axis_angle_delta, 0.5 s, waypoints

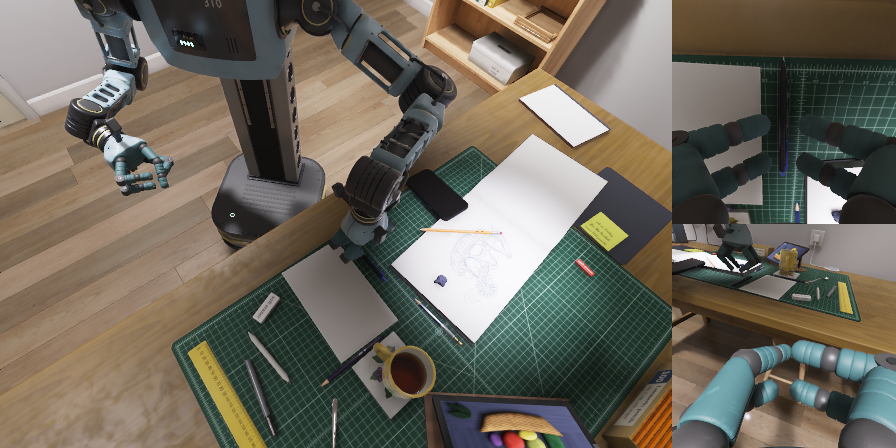R 400 -49 85, 45 86 -23, 89 -43 13, 0, tips 1 0 132, 19 13 106, -19 12 106, -19 -12 106. L 448 386 37, 0 0 -100, -73 68 1, 20, tips 19 18 109, 19 -18 109, -19 -18 109, -19 18 109. Camera 763 363 675, -49 -5 -87, -15 99 3

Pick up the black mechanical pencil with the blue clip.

right position: 0.0 0.0 0.0; thumb: 0.0 -0.1 0.0; index: 0.0 0.0 0.0; middle: 0.0 0.0 0.1; ring: 0.0 0.0 0.1
left position: 0.0 0.1 -3.7; rotation: -0.39 -0.07 0.92 0.1; gripper: 2.0; thumb: 0.0 0.0 -0.1; index: 0.0 0.0 -0.1; middle: 0.0 0.0 0.0; ring: 0.0 0.0 0.0
